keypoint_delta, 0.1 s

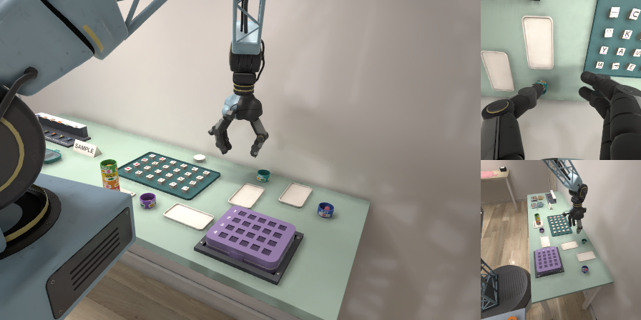R 29 424 954, 2 100 4, -90 0 44, 66, tips 0 -45 176, 30 43 178, 0 44 178, -30 125 157. Camera 552, 3 44 90, 100 -6 0

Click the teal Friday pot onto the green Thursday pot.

R559543519507500501499501504t500499500i500501500m500500500r500500500
